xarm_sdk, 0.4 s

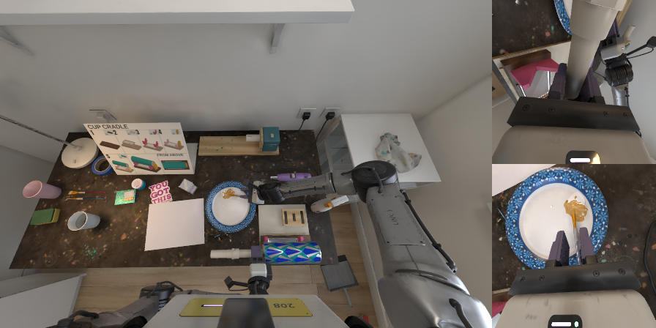R 369 7 80, 8 74 -67, 99 -11 0, 21. L 129 -39 155, 74 1 -67, 67 1 74, 26. Base. Head 0 69. Camera 216 0 864, 36 0 -93, 0 -100 0
right.set_servo_cartesian([369.3, 7.1, 79.9, 179.6, -48.0, 84.2])
right.set_gripper_position(193)
left.set_servo_cartesian([128.7, -38.8, 155.3, 132.1, -0.1, 91.0])
left.set_gripper_position(234)
base.move(0.0, 0.0, 0.0)
head.move(0.0, 68.7)

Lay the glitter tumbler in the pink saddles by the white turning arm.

right.set_servo_cartesian([369.2, 6.9, 80.0, 179.6, -48.0, 84.2])
left.set_servo_cartesian([131.1, -39.9, 137.5, 130.9, 0.6, 90.6])
left.set_gripper_position(0)
